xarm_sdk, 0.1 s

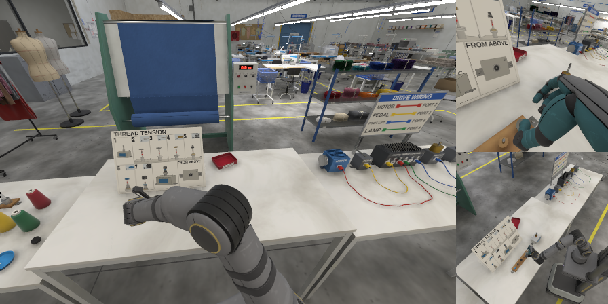R 521 161 89, 56 4 -83, 16 -99 6, 19, tips 14 17 91, 14 62 91, 6 36 62. Base. Camera 22 127 636, 77 -30 -57, -37 -93 0
arm.set_servo_cartesian([521.0, 160.5, 88.7, 176.1, -33.9, 11.3])
arm.set_gripper_position(202)
arm.move_thumb(13.9, 17.4, 90.6)
arm.move_index(13.8, 62.3, 91.5)
arm.move_middle(5.6, 36.2, 62.4)
base.move(0.0, 0.0, 0.0)

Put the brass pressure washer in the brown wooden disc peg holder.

arm.set_servo_cartesian([513.3, 93.3, 105.3, 175.8, -23.9, 17.5])
arm.set_gripper_position(182)
arm.move_thumb(14.0, 18.6, 90.4)
arm.move_index(14.2, 58.2, 91.5)
arm.move_middle(5.6, 36.1, 62.5)
base.move(0.0, -0.2, 0.0)
